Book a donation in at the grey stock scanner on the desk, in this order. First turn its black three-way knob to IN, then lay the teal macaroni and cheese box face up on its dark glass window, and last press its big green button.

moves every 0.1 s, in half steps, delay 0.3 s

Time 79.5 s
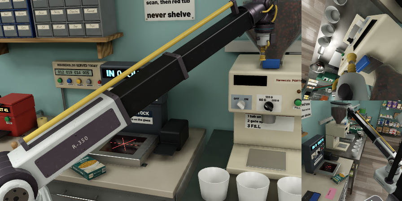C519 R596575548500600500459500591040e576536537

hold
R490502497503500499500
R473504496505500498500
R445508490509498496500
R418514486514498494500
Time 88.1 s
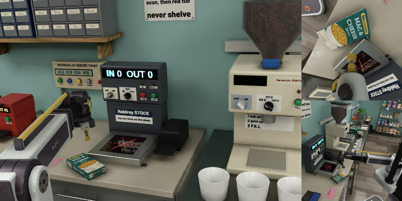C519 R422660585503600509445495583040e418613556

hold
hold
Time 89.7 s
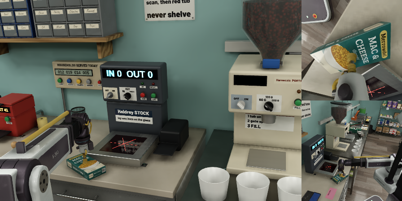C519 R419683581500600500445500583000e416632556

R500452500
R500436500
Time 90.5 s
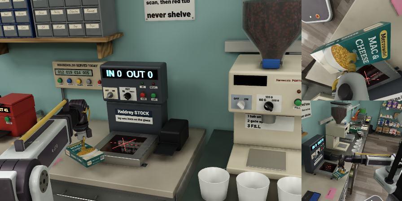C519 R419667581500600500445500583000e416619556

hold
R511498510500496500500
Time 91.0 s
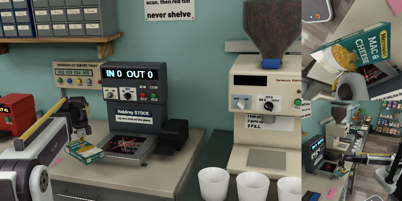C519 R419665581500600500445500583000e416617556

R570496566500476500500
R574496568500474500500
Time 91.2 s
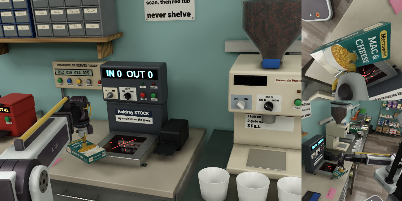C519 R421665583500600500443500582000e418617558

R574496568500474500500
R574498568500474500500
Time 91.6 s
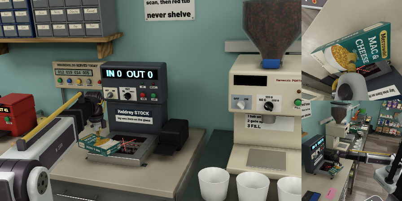C519 R435665596500600500429500570000e431617571

R564510561501478498500
R552522548500482500500
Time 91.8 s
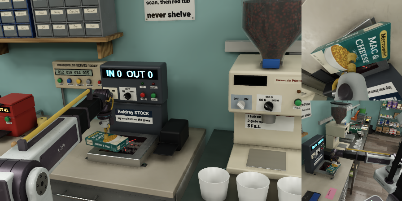C519 R443665603499600500423500563000e438616579

R530530529500490500500
R511530510
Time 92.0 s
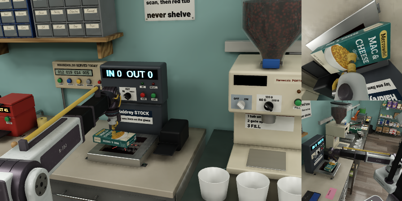C519 R451665611500600500417500555000e445616586

R501524498
R499516497
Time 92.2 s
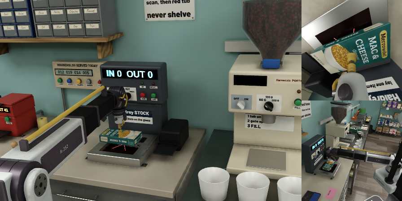C519 R457667616500600500413500549000e450619592

R500508500
R500502500500500500530
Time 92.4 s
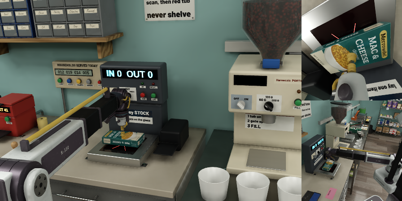C519 R458671617500600500412500548000e451622593

hold
hold
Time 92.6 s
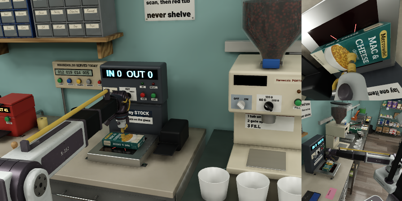C519 R458673617500600500412500548000e451624593

hold
hold
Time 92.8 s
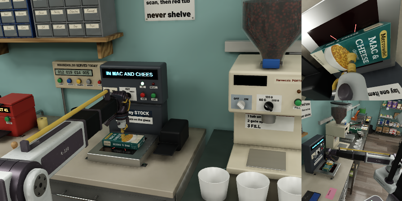C519 R458673617500600500412500548000e451624593

R500500500
hold
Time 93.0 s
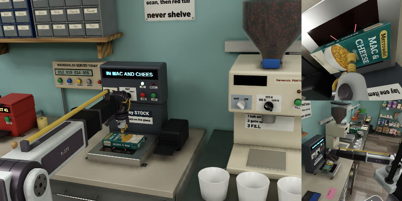C519 R458673617500600500412500548040e451624593

hold
R500484500503500499500
R500468500505500498500
R504450500517500493500
R513440500529500490500
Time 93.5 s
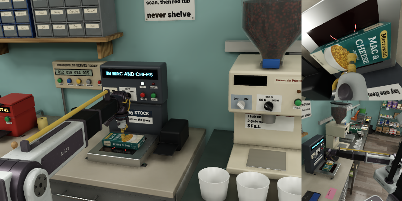C519 R458673617500600500412500548040e451624593

R523436498535500488500
R533442501536500486500
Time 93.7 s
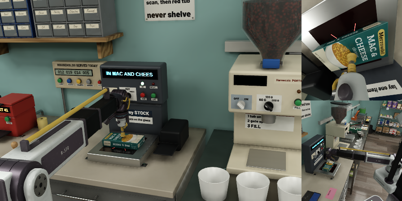C519 R458670617501600502412500548040e451621592

R543446503537500485500
R548450502536500486500
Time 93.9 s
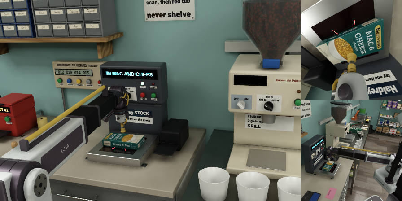C519 R460664617504599512412498548040e450616587

R553452502538500487500
R550454503538500487500
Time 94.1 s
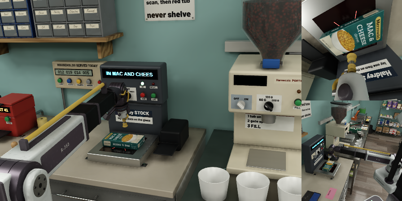C519 R463657617509596525412496548040e451611581

R551452501537500485500
R551452501536500486500
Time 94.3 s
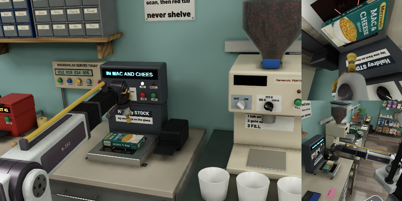C519 R468652618514592538412494547040e453609576

R553454502536500486500
R553454506536500486500
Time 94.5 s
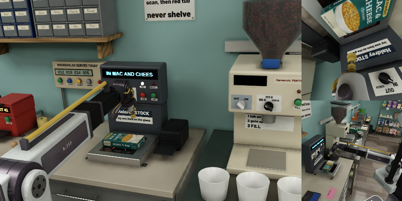C519 R474647618518585550412492546040e456607571

R551458514538500486500
R547464526538500487500
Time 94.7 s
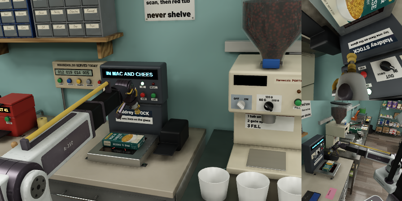C519 R479642618522576561411490545040e459606566

R541476538533502487500
R532488547528502489500
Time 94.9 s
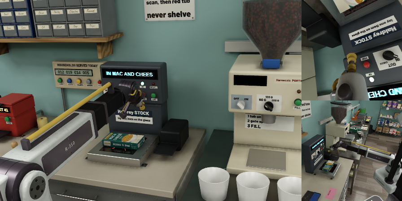C519 R485637619526567570411489543040e462606562

R521496544517500493500
R514498536
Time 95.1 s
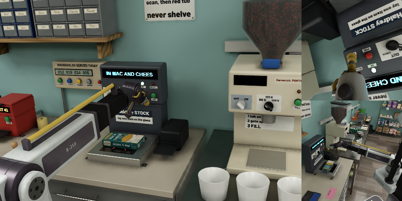C519 R490633621528555578410487542040e465608561

R509500527
R507500521
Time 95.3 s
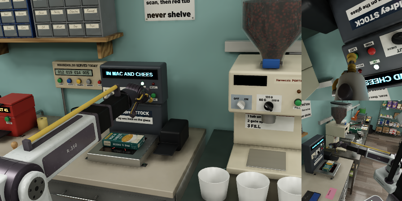C519 R494631626531545583410487541040e468610563

R506500519
R506500519
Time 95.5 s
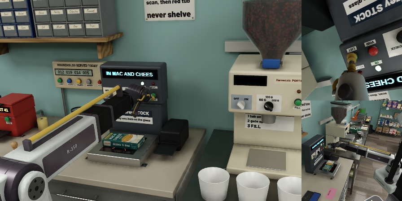C519 R495631630532543585410487540040e469611567

hold
hold
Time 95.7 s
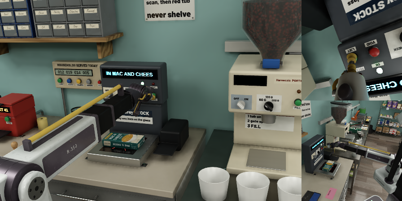C519 R496631632532543585410487540040e470611569

R503500504
hold
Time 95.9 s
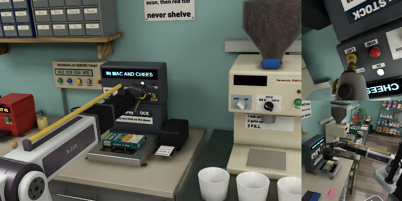C519 R497631634532543585410487540040e471611571

R502500501
R495500487
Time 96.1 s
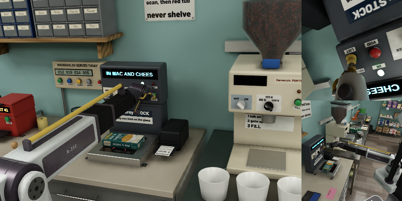C519 R497631634532543585410487540040e471611571

R488498470
R469490446
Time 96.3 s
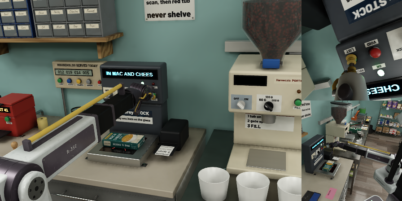C519 R497631634532543585410487540040e471611571

R449478428
R435464425
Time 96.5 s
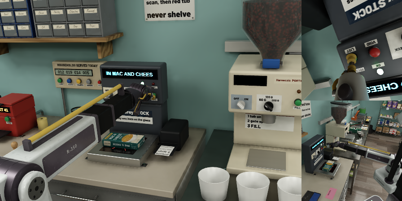C519 R496631632532543585410487540040e470611570

R433458433
R445466453
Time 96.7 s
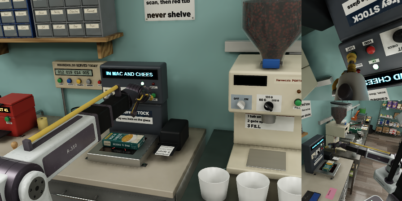C519 R492630626532543585409487540040e467610565

R463476471
R484488488502500501500
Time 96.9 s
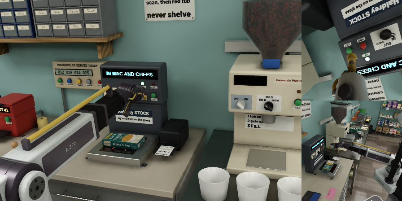C519 R485625618532543585410487541040e461607556

R496496496
hold
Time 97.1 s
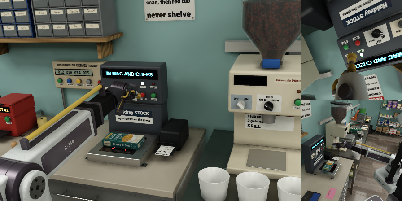C519 R479622614532543585410487541040e455604551

hold
hold
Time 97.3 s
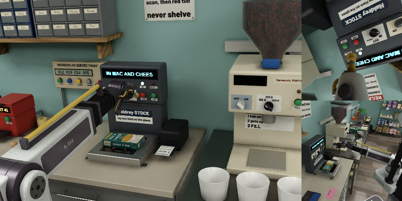C519 R478621613532542585410486541040e453603549

hold
hold
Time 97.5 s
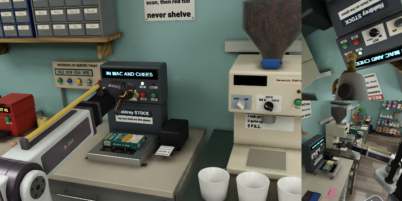C519 R478621613532542585410486540040e453603549

hold
hold
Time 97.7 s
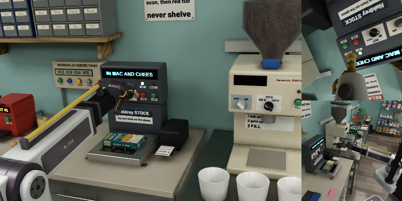C519 R478621613532542585410486540040e453603549

hold
hold
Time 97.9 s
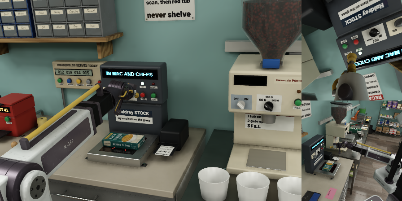C519 R478621613532542585410486540040e453603549

hold
hold
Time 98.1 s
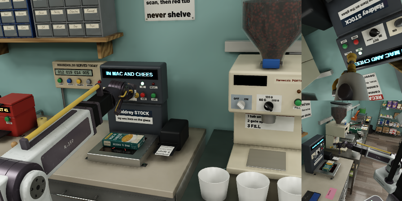C519 R478621613532542585410486540040e453603549

done
